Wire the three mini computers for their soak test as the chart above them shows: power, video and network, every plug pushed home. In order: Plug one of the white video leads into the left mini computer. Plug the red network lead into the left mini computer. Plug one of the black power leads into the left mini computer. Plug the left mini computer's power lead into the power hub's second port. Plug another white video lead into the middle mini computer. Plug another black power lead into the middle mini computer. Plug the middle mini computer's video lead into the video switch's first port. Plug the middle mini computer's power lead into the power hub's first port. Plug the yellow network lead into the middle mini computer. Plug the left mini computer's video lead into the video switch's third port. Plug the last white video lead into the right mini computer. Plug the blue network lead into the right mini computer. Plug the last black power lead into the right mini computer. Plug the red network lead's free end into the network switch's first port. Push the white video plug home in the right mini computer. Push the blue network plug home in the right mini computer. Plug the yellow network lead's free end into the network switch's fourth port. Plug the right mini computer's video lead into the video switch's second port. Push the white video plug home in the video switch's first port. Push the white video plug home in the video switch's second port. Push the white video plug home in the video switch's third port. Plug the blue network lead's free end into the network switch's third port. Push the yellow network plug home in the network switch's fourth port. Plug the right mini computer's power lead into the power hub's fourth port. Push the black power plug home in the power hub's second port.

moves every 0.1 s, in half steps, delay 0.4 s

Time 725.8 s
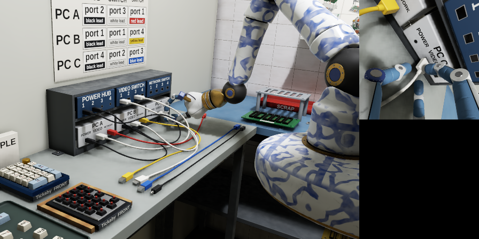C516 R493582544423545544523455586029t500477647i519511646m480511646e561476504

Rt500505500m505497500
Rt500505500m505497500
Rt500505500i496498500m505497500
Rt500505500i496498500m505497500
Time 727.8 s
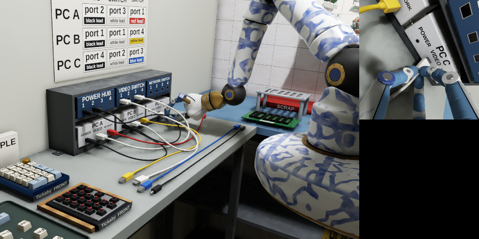C516 R492583544423545545524455586005t500489648i508504646m490505648e560477504

hold
hold
R488496499
R487496498
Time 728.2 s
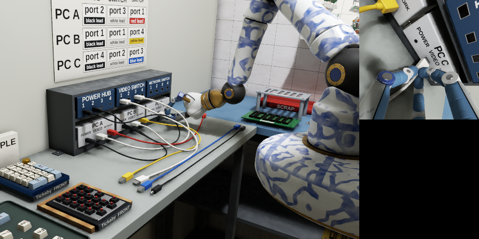C516 R492582544423546545523455586003t500489647i506503644m490505648e560476504

R486494499
R484494501
R483494502
R483494502
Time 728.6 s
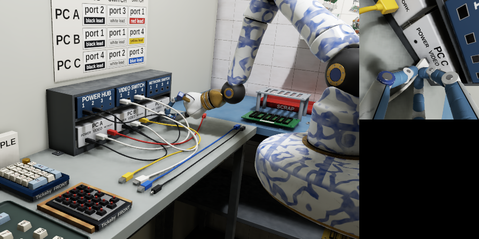C516 R492582544423546545524455586003t500489647i506503644m489505648e560476503

R482494504
R482494504
R482492504
hold
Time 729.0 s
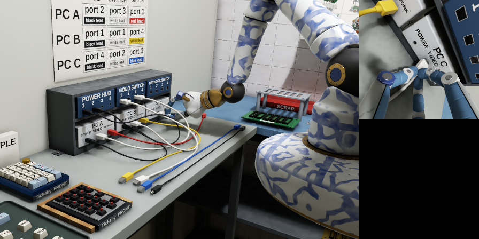C516 R492582544424546545524455586003t500490647i504503644m488505648e560475503

hold
R484500505
hold
R485502504
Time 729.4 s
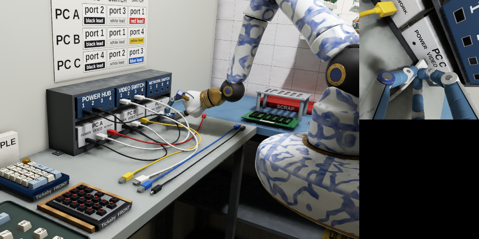C516 R491581544424547545524455586004t500489647i504503644m487504649e560475502

hold
hold
hold
R488498503
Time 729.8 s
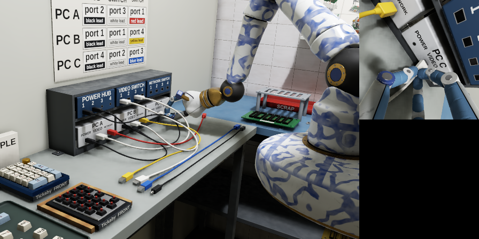C516 R491581544423546545523455586003t500490647i504503643m487505649e560475503

R490498500
R489500502
R488502503
R486502505
R484500505
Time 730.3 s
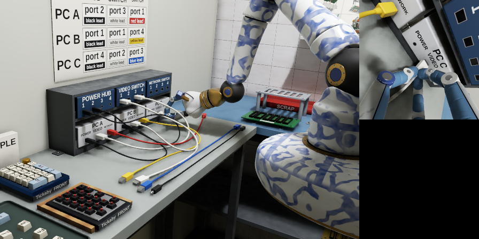C516 R491582544423546545524455586003t500490647i504503643m487505649e560475503

R484498505
R482496507
R482494507
hold
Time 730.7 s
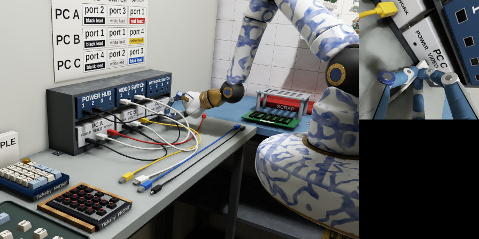C516 R491582544423546545524455586003t500490647i504503643m487505649e560476503

R482494507
R486496505
R488494503
hold
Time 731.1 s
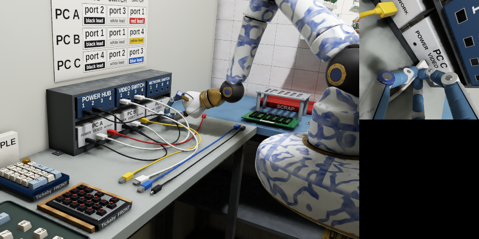C516 R491581544423546545523456586003t500490647i504503643m487505649e560475503

hold
R488500503
R488502503
R488504503
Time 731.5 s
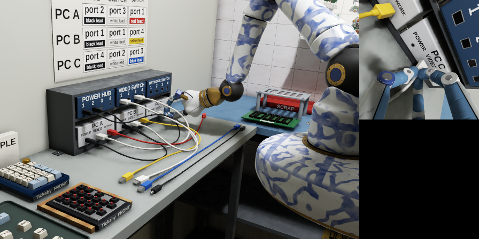C516 R491581544423546545523455586003t500490646i504503643m487505649e560475502

hold
hold
hold
R493500500t500504498i500499500m512494494
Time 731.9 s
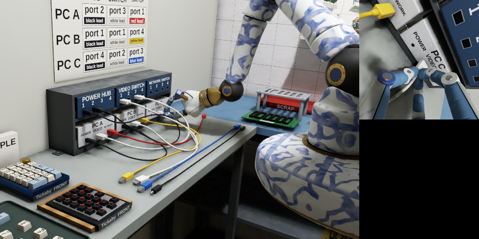C516 R490581544423546545523455586003t500491646i504503643m487505649e560475503

R498500496t500498499i506502501m505499496
R501502496t500491500i512506502m497503497
R502500494t500488501i513507503m494504498
R506500495m493504499
R509500494m495503500
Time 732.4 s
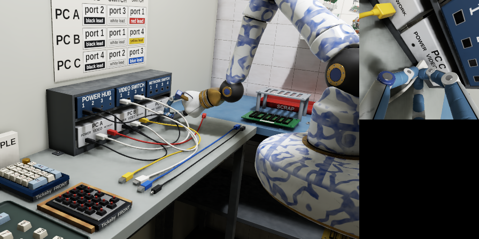C516 R491581544423546545524455586003t500491646i504504644m488506649e560475503

R512498494t500499500m498501500
R513494492i501500500
R511494496
R504498498
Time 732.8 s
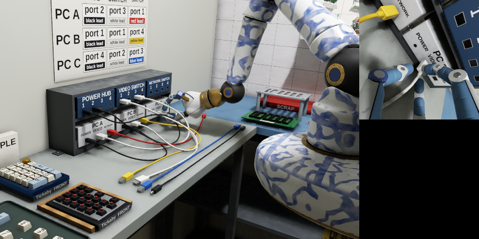C516 R491581543423545544523455586024t500480647i516510646m483510646e560475503

hold
hold
R515468494498504499500t500497500i503501500m498501500
R532434487498512499500t500495500i505503500m496502500
